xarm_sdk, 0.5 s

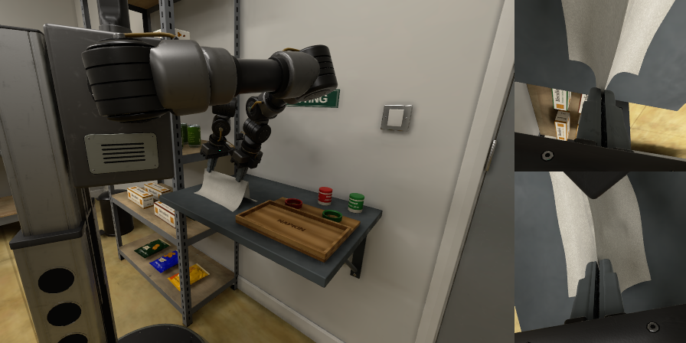R 402 124 104, -14 38 -91, 93 36 1, 2. L 335 291 104, -14 36 -92, -93 -37 0, 2. Base. Camera 71 -685 377, 43 86 -27, 90 -44 3
right.set_servo_cartesian([402.3, 124.0, 104.0, 179.3, -24.0, 111.6])
right.set_gripper_position(14)
left.set_servo_cartesian([335.0, 291.1, 103.9, -179.7, 22.6, -68.5])
left.set_gripper_position(15)
base.move(0.0, 0.0, 0.0)

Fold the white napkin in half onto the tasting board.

right.set_servo_cartesian([459.2, 33.9, 166.0, 176.5, -24.1, 113.8])
right.set_gripper_position(4)
left.set_servo_cartesian([391.2, 201.7, 166.4, -179.2, 16.1, -67.3])
left.set_gripper_position(23)
base.move(0.1, 0.0, 0.0)
